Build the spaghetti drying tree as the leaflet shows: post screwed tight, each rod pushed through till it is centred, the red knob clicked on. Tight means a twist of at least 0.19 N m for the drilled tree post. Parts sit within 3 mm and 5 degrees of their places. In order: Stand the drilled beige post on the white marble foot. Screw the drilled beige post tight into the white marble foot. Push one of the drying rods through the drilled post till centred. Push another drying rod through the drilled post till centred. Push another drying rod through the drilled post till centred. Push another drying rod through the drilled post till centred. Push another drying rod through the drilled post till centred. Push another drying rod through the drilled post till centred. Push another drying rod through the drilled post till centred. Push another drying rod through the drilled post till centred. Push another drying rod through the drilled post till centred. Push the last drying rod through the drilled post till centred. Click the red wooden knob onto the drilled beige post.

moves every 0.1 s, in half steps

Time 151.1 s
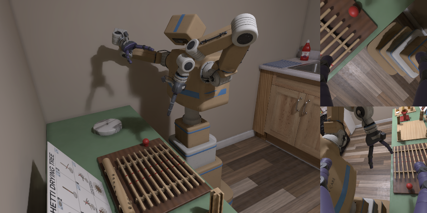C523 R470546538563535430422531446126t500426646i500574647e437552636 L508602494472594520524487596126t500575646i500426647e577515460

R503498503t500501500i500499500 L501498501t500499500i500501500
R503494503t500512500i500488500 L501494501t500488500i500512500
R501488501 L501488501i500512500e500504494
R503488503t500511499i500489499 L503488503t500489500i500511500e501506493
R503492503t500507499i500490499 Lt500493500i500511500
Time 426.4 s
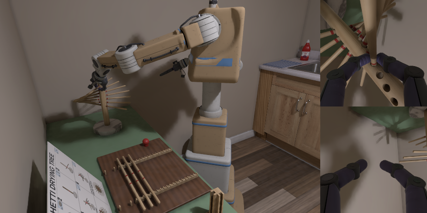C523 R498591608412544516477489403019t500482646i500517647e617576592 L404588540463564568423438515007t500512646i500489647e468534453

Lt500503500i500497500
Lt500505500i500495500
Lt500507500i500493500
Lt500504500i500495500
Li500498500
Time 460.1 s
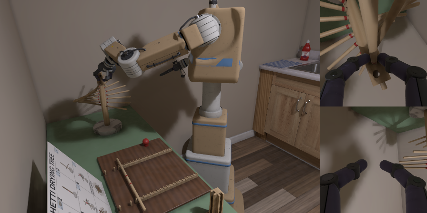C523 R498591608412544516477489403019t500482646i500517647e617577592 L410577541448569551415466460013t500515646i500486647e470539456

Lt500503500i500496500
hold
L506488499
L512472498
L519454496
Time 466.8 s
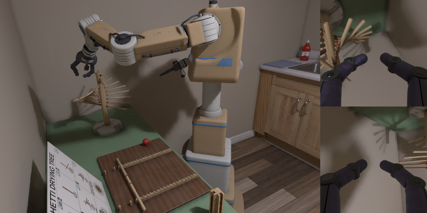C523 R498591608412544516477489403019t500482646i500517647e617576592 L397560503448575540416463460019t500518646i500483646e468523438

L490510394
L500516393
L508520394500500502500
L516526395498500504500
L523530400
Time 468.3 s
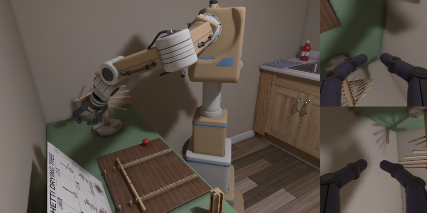C523 R498591607412544516477489403019t500482646i500517647e616576592 L421592432442573536420456460019t500518646i500483646e509517387

L569560448500500502500
L571564451500500502500
L570564457499500504500
L574566461
L575568463499498504500
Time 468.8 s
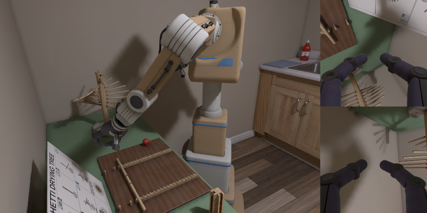C523 R498591607412544516477489403019t500482646i500517647e616576592 L440609420441572536420455460019t500518646i500483646e513513386

L575572465
L573572469
L574574473498500502500
L574576477498500504500
L573578479
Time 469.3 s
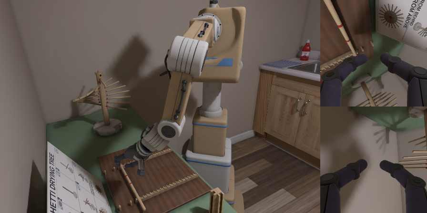C523 R498591607412544516477489403019t500482646i500517647e616576593 L459629411440572535421453460019t500518646i500483646e515525386

L571578481
L567574482498498502500
L541546491
L516516498
L502500500
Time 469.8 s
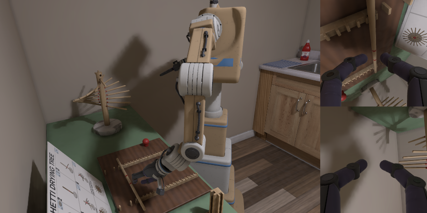C523 R498591607412544516477489403019t500482646i500517647e616576593 L471644408439571534422452460019t500518646i500483646e521539388

hold
hold
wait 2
L499496504
L498496504
L498496504
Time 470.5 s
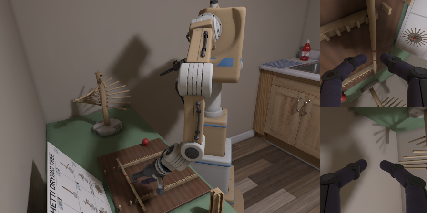C523 R498591607412544516477489403019t500482646i500517647e616576592 L471644408439571534422452460019t500518646i500483646e521539388

hold
hold
hold
L486516512
L471532520
L469534520502498500500
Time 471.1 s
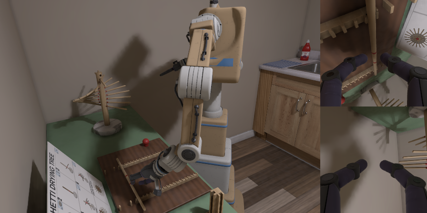C523 R498591607412544516477489403019t500482646i500517647e616576592 L468648410438571534422452460019t500518646i500483646e520543390

L478524515
L482520514
L485516510
hold
L498500504
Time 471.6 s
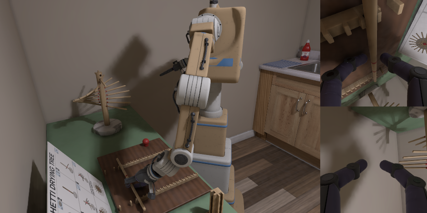C523 R498591607412544516477489403019t500482646i500517647e616576592 L463653413438571534422452459019t500518646i500483646e520549394

hold
hold
L502496500
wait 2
L504496501
hold
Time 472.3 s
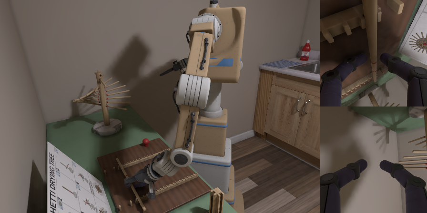C523 R498591607412544516477489403019t500482646i500517647e616576592 L463653413438571534422452459019t500518646i500483646e520549394

hold
L502498500
hold
hold
L500498502
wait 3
L502496500
Lt500496500i500505500
hold
Lt500496500
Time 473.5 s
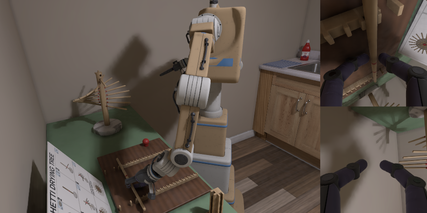C523 R498591607412544516477489403019t500482646i500517647e616576592 L463654412438571534422452459012t500515646i500486647e520549394

Lt500496500i500505500
Lt500496500i500505500
Lt500496500i500505500
Lt500499499i500503498
Lt500494497i500510495
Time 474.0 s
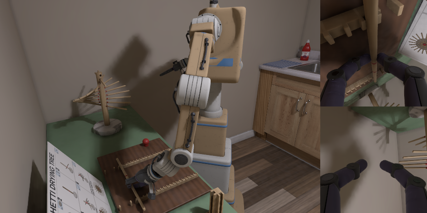C523 R498591607412544516477489403019t500482646i500517647e616576592 L463653412438571534422452459007t500513646i500489647e520549394

Lt500490495i500516492
Lt500488495i500517492
hold
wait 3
L501498504
hold
